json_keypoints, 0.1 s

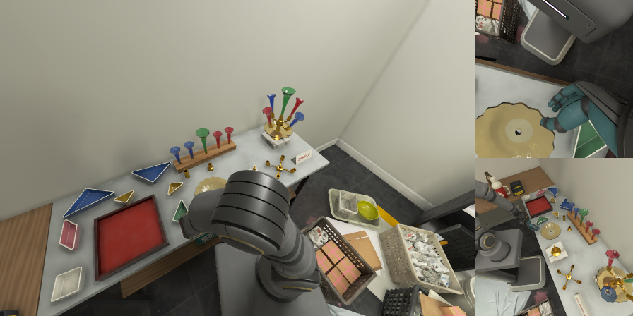R 319 215 46, 83 -23 -50, -49 13 -86, 22, tips 13 22 105, 18 57 105, 4 56 105. Camera 34 182 713, 63 -16 -76, -21 -98 3
{"arm": {"points": [219.1, 242.6, 106.5, 329.3, 212.7, 64.0, 308.9, 218.0, 27.9], "thumb": [12.9, 21.9, 104.7], "index": [17.5, 56.6, 105.1], "middle": [3.7, 56.2, 105.2]}}

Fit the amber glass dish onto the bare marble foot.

{"arm": {"points": [237.2, 239.2, 95.4, 347.7, 209.5, 53.7, 327.6, 215.0, 17.5], "thumb": [12.8, 21.7, 104.8], "index": [17.5, 55.8, 105.4], "middle": [3.7, 56.4, 105.2]}}
